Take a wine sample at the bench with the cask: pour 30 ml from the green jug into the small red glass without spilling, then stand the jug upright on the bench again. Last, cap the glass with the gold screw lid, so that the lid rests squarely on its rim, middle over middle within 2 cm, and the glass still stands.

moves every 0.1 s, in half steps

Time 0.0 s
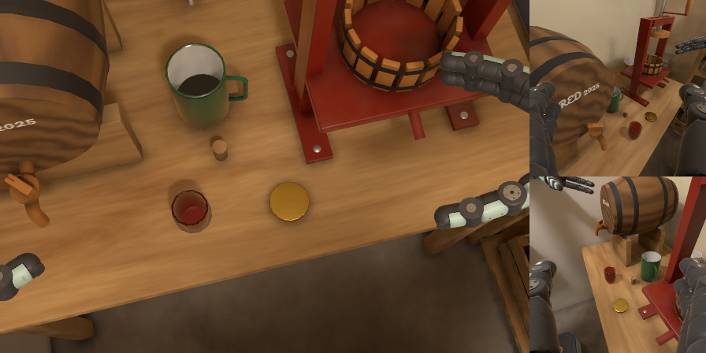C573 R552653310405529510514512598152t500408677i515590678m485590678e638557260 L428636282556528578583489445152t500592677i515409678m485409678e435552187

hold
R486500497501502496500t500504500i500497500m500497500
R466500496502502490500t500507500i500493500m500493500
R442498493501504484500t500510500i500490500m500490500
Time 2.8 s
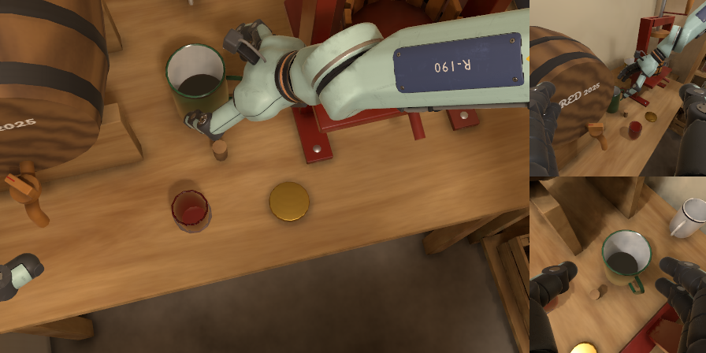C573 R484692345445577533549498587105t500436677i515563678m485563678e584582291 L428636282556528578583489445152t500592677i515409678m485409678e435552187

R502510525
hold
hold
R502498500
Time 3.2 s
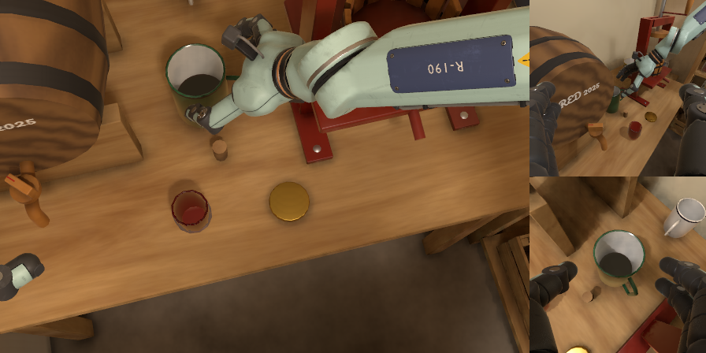C573 R485693348447577536551495586105t500436677i515563678m485563678e583584292 L428636282556528578583489445152t500592677i515409678m485409678e435552187

hold
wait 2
R502500500
hold
hold
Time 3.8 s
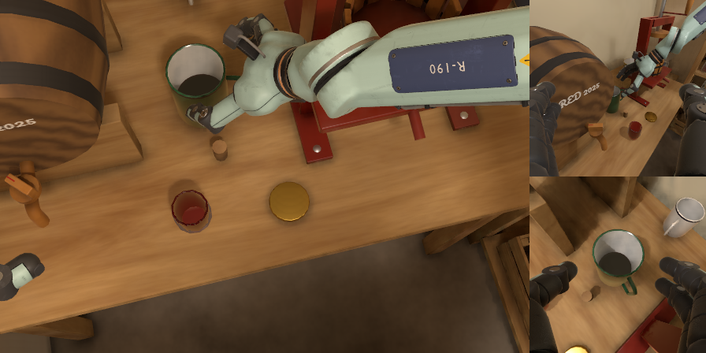C573 R485693348447577536551495586105t500436677i515563678m485563678e584584292 L428636282556528578583489445152t500592677i515409678m485409678e435552187

hold
R493514503i500499500m500499500
R486528508
R479542512
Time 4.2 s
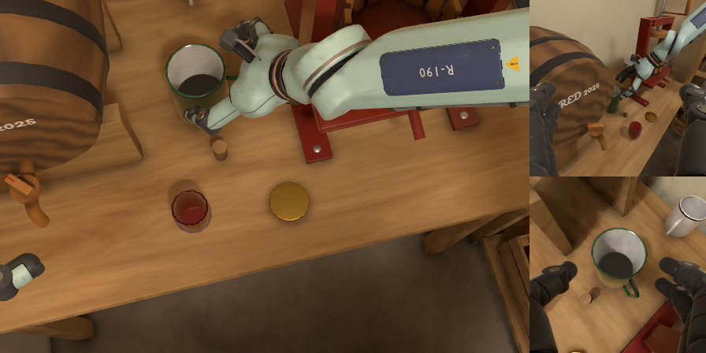C573 R484696349447577536551495586105t500436677i515563678m485563678e582587293 L428636282556528578583489445152t500592677i515409678m485409678e435552187

R477548516
R475556516
R475558516
R479552514
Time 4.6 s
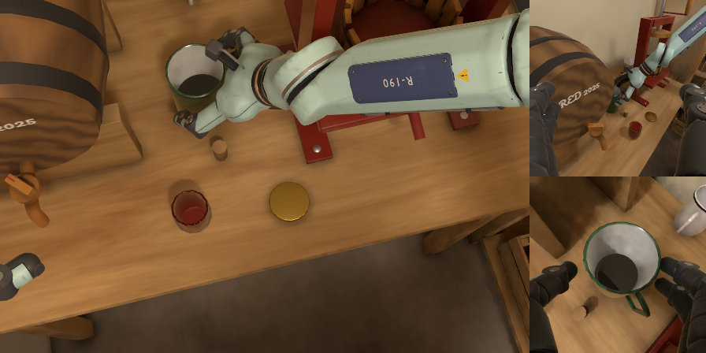C573 R478708352447577536551495586104t500436677i515563678m485563678e576597296 L428636282556528578583489445152t500592677i515409678m485409678e435552187

R483542513
R488532510
R492522509
R497510506
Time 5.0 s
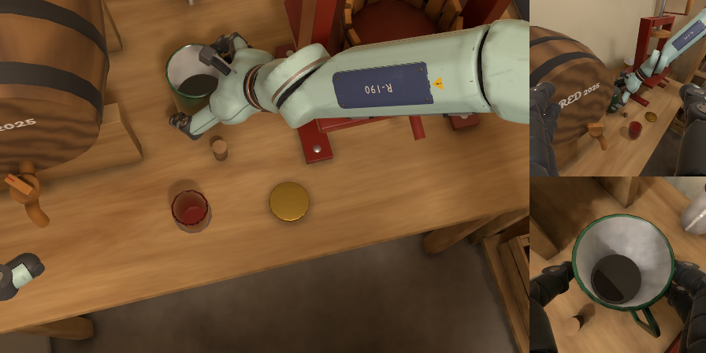C573 R475716354447577536551495586104t500436677i515563678m485563678e572604298 L428636282556528578583489445152t500592677i515409678m485409678e435552187

hold
R500500500
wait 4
R498498500
hold
